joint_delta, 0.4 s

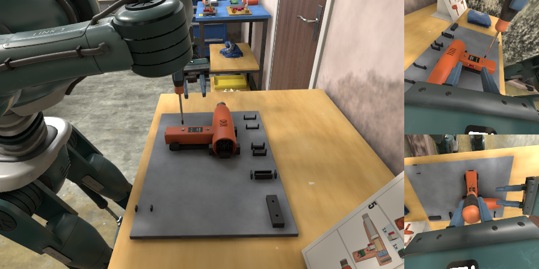R joints 96 3 -82 98 -83 97 88, 352 69 239, 0 0 -100, -14 99 0, 28. L joints 24 69 -41 113 -54 50 -75, 388 170 132, 11 -89 -45, -99 -11 -1, 44. Torso joints 395. Base. Camera 419 -579 497, -2 82 -57, 100 -1 -4

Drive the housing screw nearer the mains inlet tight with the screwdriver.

R486498518498491517001490 B500500500
